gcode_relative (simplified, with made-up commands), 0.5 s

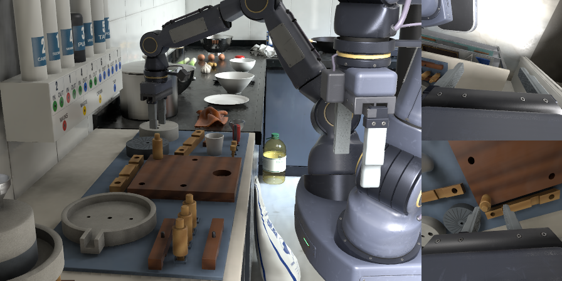R 511 -416 152, 0 0 -100, 40 92 0, 44. L 214 438 337, 0 0 -100, 0 100 0, 110. Base. Camera 423 1070 565, -4 -95 -30, -100 4 0

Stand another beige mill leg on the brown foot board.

T1 G91 G1 X-23.4 Y111.1 Z1.2 A-0.2 B-0.1 C3.7 S44.5
T2 G91 G1 X0.0 Y0.3 Z-0.1
